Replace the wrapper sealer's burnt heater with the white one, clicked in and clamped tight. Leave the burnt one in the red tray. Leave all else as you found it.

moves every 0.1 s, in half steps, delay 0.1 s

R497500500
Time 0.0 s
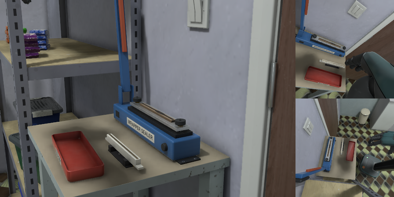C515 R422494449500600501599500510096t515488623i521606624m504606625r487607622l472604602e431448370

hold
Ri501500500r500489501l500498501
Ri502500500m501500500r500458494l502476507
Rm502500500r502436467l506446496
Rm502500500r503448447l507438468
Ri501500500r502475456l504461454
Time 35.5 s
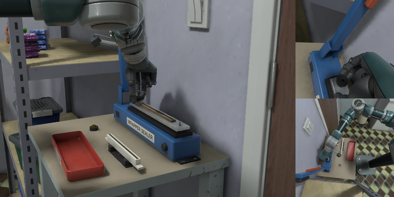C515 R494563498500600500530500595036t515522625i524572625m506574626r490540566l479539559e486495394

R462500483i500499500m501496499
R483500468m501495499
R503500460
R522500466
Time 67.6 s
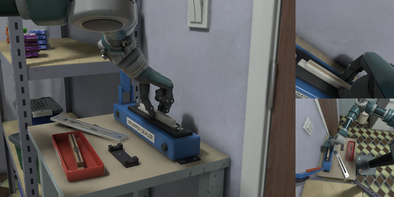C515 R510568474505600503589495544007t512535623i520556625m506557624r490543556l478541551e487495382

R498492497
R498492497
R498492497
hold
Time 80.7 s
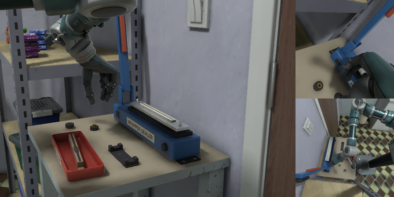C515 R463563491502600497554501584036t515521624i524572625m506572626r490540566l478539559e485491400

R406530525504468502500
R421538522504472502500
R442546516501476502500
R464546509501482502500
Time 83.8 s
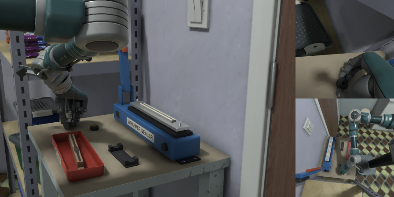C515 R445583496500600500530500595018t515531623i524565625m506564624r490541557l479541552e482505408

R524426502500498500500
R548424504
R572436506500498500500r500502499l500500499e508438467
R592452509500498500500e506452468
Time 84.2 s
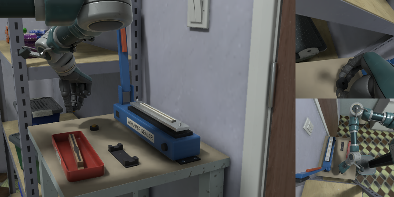C515 R452567496500600500529500596018t515531623i524565625m506564624r490542557l478542552e484492403

R599466508499498498500e506470468
R603476508499496498500e506484471
R602480506
R598482507
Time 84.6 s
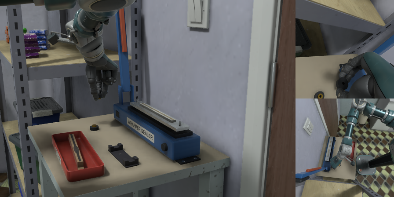C515 R473560498500600499527501596018t515531623i524565625m506564624r490543556l478542551e485487397

R588484507502498499500
R575490506
R562496506
R544504505
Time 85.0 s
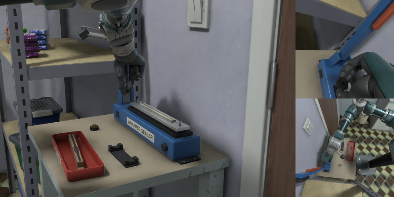C515 R491558499500600500526500597018t515531623i524565625m506564624r490543556l478542551e485488395

R525510504
R510508500
hold
hold
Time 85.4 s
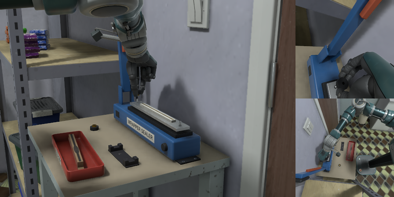C515 R496559499500600500526500597018t515531623i524565625m506564624r490543556l478542551e485490396

R496500501500498500500
hold
hold
hold
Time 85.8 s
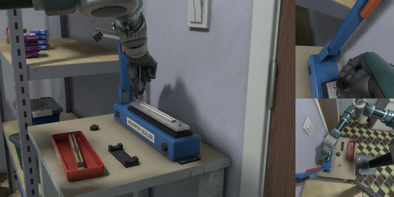C515 R497559499500600500525500597018t515531623i524565625m506564624r490543556l478542551e485490396

R497504500
R497508500
R497510500
R496510501
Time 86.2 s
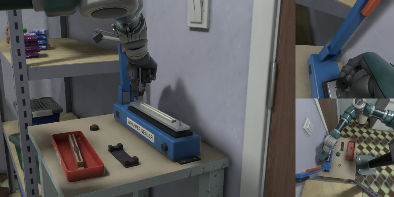C515 R497561499500600500525500597018t515531623i524565625m506564624r490543556l478542551e486491396

R496510501
R496510501
R497508500
R497508500
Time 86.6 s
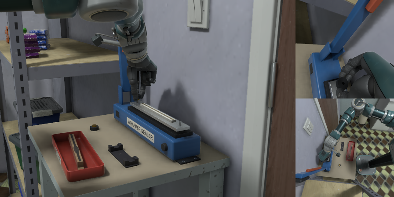C515 R496563499500600500525500597018t515531623i524565625m506564624r490543556l478542551e486492396

R497506500
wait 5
R494500499
hold
hold
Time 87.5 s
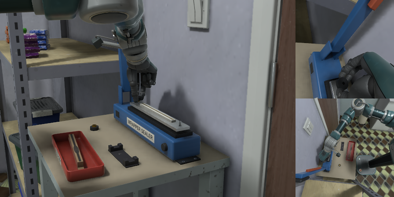C515 R497564499500600500525500597018t515532623i524565625m506564624r490543556l478542551e486492396

R494500499498528501500e499506506
R494500499498558501500e500528507
R496498501499570498500t502511497i499494498m499493498
R496498501500550497500t501504499i500498499m500497499
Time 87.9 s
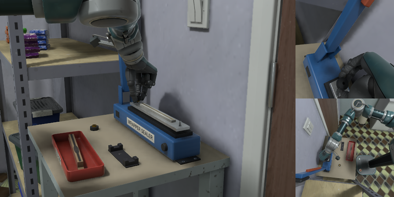C515 R496564499499600500548500588018t515532623i524565625m506564624r490543556l478542551e486494396

Rt500499500i500501500m500501500
R497498500t500499500
R497498500500500500500t500498500i500502500m500502500
Rt500498500i500502500m500502500
Rt500497500i500504500m500503500
R498500501i500503500
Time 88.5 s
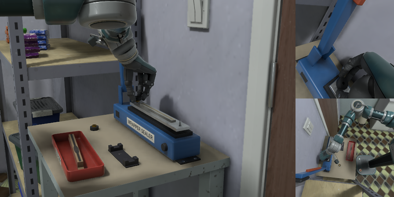C515 R496564499500600500561500579024t515529623i524568625m506567625r490543556l478542551e485495398

Rt501497500i500501500r500499501l500499501
Rt501497500m500502500r500499502
R497498500500496500500t500497500i499500500r500498506l501498505
R496500501500470500500t500497501r500499504l501499504e504524485
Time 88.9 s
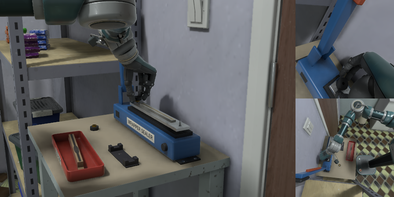C515 R496564499500600500561500579030t515525623i524570625m506570625r490542557l478541552e485495398

R494500499498440501500r500497504e506510481
R497498492500440500500r500499505l501499503
R496488488502466499500
R500496483l501499503
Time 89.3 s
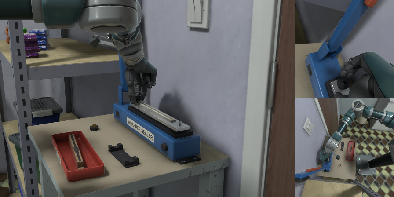C515 R496564499500600500534500594033t515523624i523570625m506571625r490540562l478539556e486496395

R516496485m500500501
R526498481i500498500r500500501
R523498470i500496500m500499500l500501501
R505500464i499494500
